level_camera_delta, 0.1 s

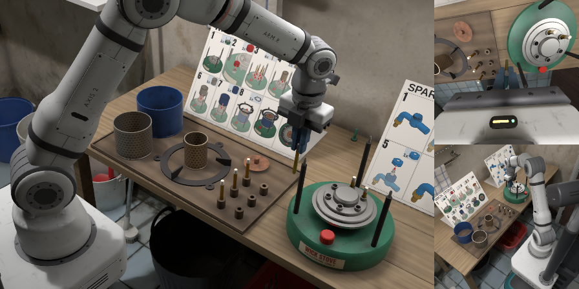R 210 674 908, -1 100 1, 76 1 -65, 8. Base. Camera 884, 2 60 80, 100 -4 0

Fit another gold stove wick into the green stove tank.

R547491484499487499492 B500500500
